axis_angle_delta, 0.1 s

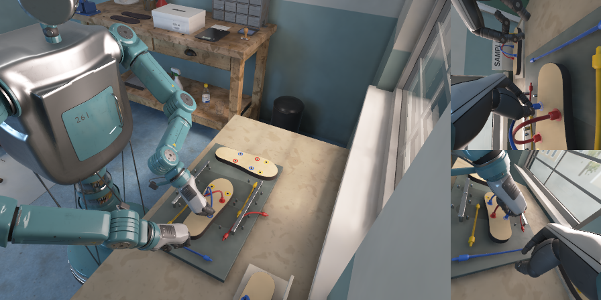R 547 -172 96, -11 11 -99, 71 71 0, 9, tips 15 30 124, 16 64 125, 6 43 74. L 561 -5 73, 31 48 -82, -82 57 3, 0, tips 15 -39 125, 16 -55 126, 7 -44 69. Base. Camera 841 -498 817, -32 68 -65, 89 45 3

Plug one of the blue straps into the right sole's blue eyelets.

right position: 0.0 0.0 0.0; gripper: 0.9; thumb: 0.0 0.0 0.0; index: 0.0 0.0 0.0; middle: 0.0 0.0 0.0
left position: -0.1 0.3 -0.6; rotation: -0.83 0.55 0.00 7.5; thumb: 0.1 -1.2 -0.4; index: 0.1 1.1 -0.3; middle: 0.0 0.0 0.0
base: 0.0 0.0 0.0
